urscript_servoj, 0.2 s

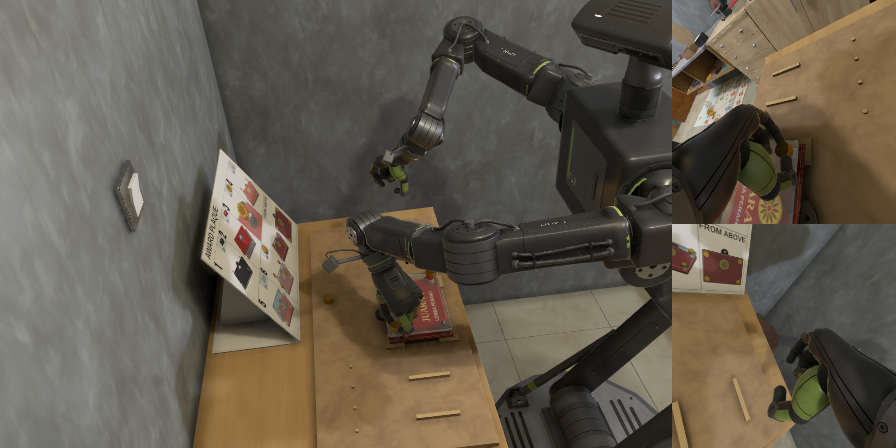R joints 114 55 -125 124 -121 88 -59, 442 -303 129, 0 0 -100, 64 -77 1, 21, tips 17 22 106, 17 72 108, 7 43 74, -10 41 65, -21 39 60. L joints 87 0 -110 60 -83 108 -2, 482 72 42, 0 0 -100, 50 -87 0, 8, tips 18 -30 106, 18 -63 108, 6 -44 64, -10 -41 57, -22 -41 52. Torso joints 417. Base. Camera 550 969 992, 2 -80 -59, -99 6 -11
servoj([1.9821, 0.9619, -2.1775, 2.1666, -2.1073, 1.5412, -1.0237]) # right
rq_move(200) # right
set_thumb([0.017, 0.022, 0.106]) # right
set_index([0.017, 0.072, 0.108]) # right
set_middle([0.007, 0.043, 0.074]) # right
set_ring([-0.010, 0.041, 0.065]) # right
set_little([-0.021, 0.039, 0.060]) # right
servoj([1.5155, 0.0055, -1.9237, 1.0396, -1.4546, 1.8813, -0.0292]) # left
rq_move(233) # left
set_thumb([0.018, -0.030, 0.106]) # left
set_index([0.018, -0.063, 0.108]) # left
set_middle([0.006, -0.044, 0.064]) # left
set_ring([-0.010, -0.041, 0.057]) # left
set_little([-0.022, -0.041, 0.052]) # left
set_torso([0.417])
set_base([0.000, 0.000, 0.0000])

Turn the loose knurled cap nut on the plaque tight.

servoj([1.9817, 0.9617, -2.1776, 2.1654, -2.1074, 1.5405, -1.0244]) # right
set_index([0.016, 0.072, 0.108]) # right
set_middle([0.007, 0.044, 0.073]) # right
set_ring([-0.010, 0.041, 0.066]) # right
servoj([1.5753, 0.0467, -1.9921, 1.2861, -1.6271, 1.7892, -0.2857]) # left
rq_move(255) # left
set_thumb([0.018, -0.034, 0.104]) # left
set_index([0.019, -0.056, 0.105]) # left
set_middle([0.006, -0.045, 0.062]) # left
set_ring([-0.010, -0.042, 0.056]) # left
set_little([-0.021, -0.041, 0.052]) # left
set_base([0.000, 0.000, -0.0003])
